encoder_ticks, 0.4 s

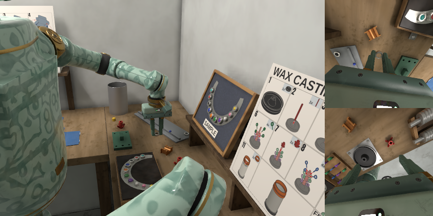R joints 61 59 -58 103 112 -116 81, 456 -341 962, 0 0 -100, -8 -100 0, 110. L joints 47 62 -56 110 99 -105 -2, 411 334 894, 0 0 -100, -97 -23 0, 21. Torso joints 367. Base. Camera 417 -593 1394, 2 92 -39, 100 -1 1
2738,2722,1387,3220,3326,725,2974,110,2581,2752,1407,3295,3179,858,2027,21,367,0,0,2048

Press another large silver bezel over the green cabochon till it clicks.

2738,2723,1387,3221,3326,725,2973,110,2609,2661,1323,3420,3163,780,2273,0,367,0,0,2048
